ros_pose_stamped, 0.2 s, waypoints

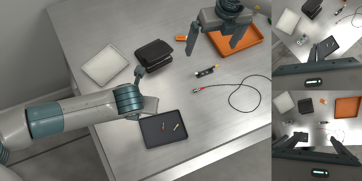R 626 -293 1118, -1 1 -100, -12 -99 -1, 128. L 565 -58 981, 25 -29 -92, -49 -86 14, 5. Camera 193 143 1972, 39 -19 -90, -34 -94 5
right_pose: {position: {x: 0.6257, y: -0.2933, z: 1.1181}, orientation: {x: -0.998, y: 0.062, z: 0.003, w: 0.004}}
right_gripper: {position: 0.1280}
left_pose: {position: {x: 0.5650, y: -0.0581, z: 0.9811}, orientation: {x: 0.951, y: -0.239, z: 0.160, w: 0.112}}
left_gripper: {position: 0.0048}

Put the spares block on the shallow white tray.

right_pose: {position: {x: 0.6329, y: -0.2435, z: 1.0939}, orientation: {x: -0.987, y: 0.162, z: 0.010, w: 0.005}}
left_pose: {position: {x: 0.5884, y: -0.0318, z: 1.0098}, orientation: {x: 0.918, y: -0.260, z: 0.250, w: 0.162}}
left_gripper: {position: 0.0000}
